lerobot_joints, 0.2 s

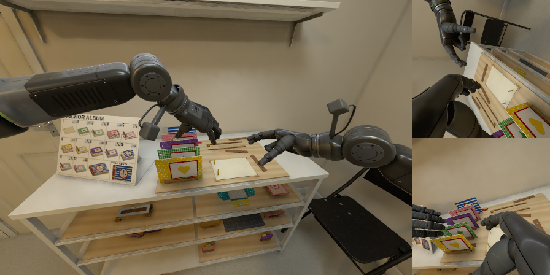R joints 82 67 -57 117 94 -44 71, 482 -140 1109, 1 86 -50, 100 0 1, 96, tips 15 -12 123, 24 105 124, 6 106 125, -10 40 67, -22 39 60. L joints 130 32 -96 98 105 -60 -32, 508 45 1133, 55 15 -82, -4 99 16, 96, tips 15 12 123, 21 -106 124, 4 -106 125, -13 -107 122, -28 -104 102. Torso joints 230. Base. Head 1 23. Camera 130 4 1344, 87 2 -48, 2 -100 0
{"right_j1.pos": 82.3, "right_j2.pos": 66.8, "right_j3.pos": -56.9, "right_j4.pos": 116.6, "right_j5.pos": 94.0, "right_j6.pos": -44.4, "right_j7.pos": 71.3, "right_grip.pos": 100, "right_thumb_x.pos": 15.1, "right_thumb_y.pos": -12.3, "right_thumb_z.pos": 123.0, "right_index_x.pos": 23.7, "right_index_y.pos": 105.4, "right_index_z.pos": 124.3, "right_middle_x.pos": 5.9, "right_middle_y.pos": 106.1, "right_middle_z.pos": 125.3, "right_ring_x.pos": -10.2, "right_ring_y.pos": 39.8, "right_ring_z.pos": 66.5, "right_little_x.pos": -21.7, "right_little_y.pos": 38.9, "right_little_z.pos": 60.1, "left_j1.pos": 129.6, "left_j2.pos": 32.1, "left_j3.pos": -96.2, "left_j4.pos": 97.8, "left_j5.pos": 104.5, "left_j6.pos": -59.8, "left_j7.pos": -32.5, "left_grip.pos": 100, "left_thumb_x.pos": 15.0, "left_thumb_y.pos": 12.0, "left_thumb_z.pos": 123.1, "left_index_x.pos": 21.1, "left_index_y.pos": -105.7, "left_index_z.pos": 124.2, "left_middle_x.pos": 4.0, "left_middle_y.pos": -106.2, "left_middle_z.pos": 125.3, "left_ring_x.pos": -12.5, "left_ring_y.pos": -106.9, "left_ring_z.pos": 121.5, "left_little_x.pos": -28.1, "left_little_y.pos": -104.4, "left_little_z.pos": 102.2, "t1.pos": 229.7, "forward.pos": 0.0, "left.pos": 0.0, "turn_left.pos": 0.0, "pan.pos": 1.4, "tilt.pos": 23.5}

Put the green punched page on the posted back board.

{"right_j1.pos": 82.3, "right_j2.pos": 66.8, "right_j3.pos": -56.8, "right_j4.pos": 116.7, "right_j5.pos": 94.1, "right_j6.pos": -44.5, "right_j7.pos": 71.3, "right_grip.pos": 100, "right_thumb_x.pos": 14.9, "right_thumb_y.pos": -11.9, "right_thumb_z.pos": 123.1, "right_index_x.pos": 23.7, "right_index_y.pos": 105.4, "right_index_z.pos": 124.3, "right_middle_x.pos": 5.4, "right_middle_y.pos": 106.2, "right_middle_z.pos": 125.3, "right_ring_x.pos": -10.4, "right_ring_y.pos": 40.0, "right_ring_z.pos": 67.0, "right_little_x.pos": -21.4, "right_little_y.pos": 38.9, "right_little_z.pos": 60.0, "left_j1.pos": 129.6, "left_j2.pos": 32.2, "left_j3.pos": -96.2, "left_j4.pos": 97.9, "left_j5.pos": 104.4, "left_j6.pos": -59.7, "left_j7.pos": -32.3, "left_grip.pos": 100, "left_thumb_x.pos": 15.0, "left_thumb_y.pos": 12.0, "left_thumb_z.pos": 123.1, "left_index_x.pos": 21.1, "left_index_y.pos": -105.6, "left_index_z.pos": 124.2, "left_middle_x.pos": 4.0, "left_middle_y.pos": -106.2, "left_middle_z.pos": 125.3, "left_ring_x.pos": -12.6, "left_ring_y.pos": -106.9, "left_ring_z.pos": 121.5, "left_little_x.pos": -28.2, "left_little_y.pos": -104.4, "left_little_z.pos": 102.2, "t1.pos": 229.5, "forward.pos": 41.9, "left.pos": -19.6, "turn_left.pos": 2.1, "pan.pos": 1.4, "tilt.pos": 23.5}
